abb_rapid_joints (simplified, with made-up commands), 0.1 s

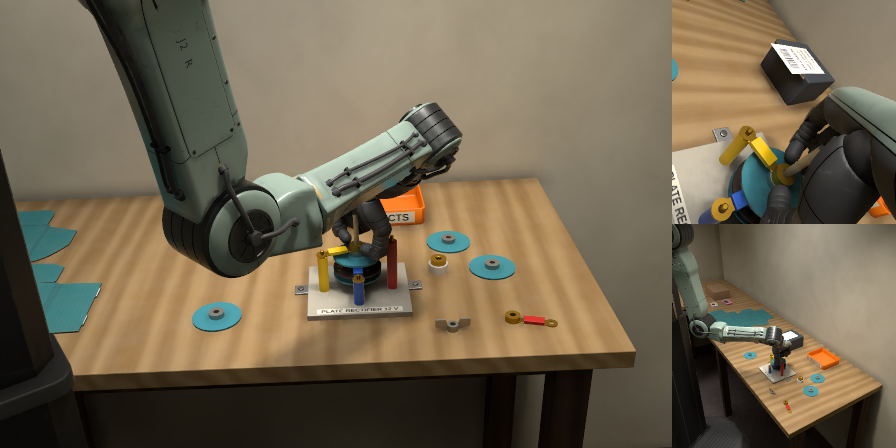R joints -12 3 92 40 -90 -82, 441 216 921, -1 5 -100, -10 99 5, 15, tips 23 32 129, 23 81 131, 8 52 89, -14 49 80. Torso joints 840. Base. Camera -135 -673 1528, 46 76 -47, 84 -54 -5
MoveAbsJ [-12.0,3.2,91.8,39.7,-90.0,-81.8], v10, fine, tool0;
g_MoveTo 15.3;
Set_thumb [22.6,32.1,129.0];
Set_index [23.3,80.6,130.6];
Set_middle [8.2,52.4,89.1];
Set_ring [-13.6,48.5,79.6];
Set_torso [840.4];
Set_base [0.0,0.0,0.0];

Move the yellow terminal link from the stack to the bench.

MoveAbsJ [-12.0,3.2,91.9,39.7,-90.0,-81.7], v10, fine, tool0;
g_MoveTo 9.6;
Set_thumb [21.6,37.1,129.0];
Set_index [23.3,75.6,130.6];
Set_middle [7.7,52.5,89.3];
Set_ring [-13.6,48.6,78.9];
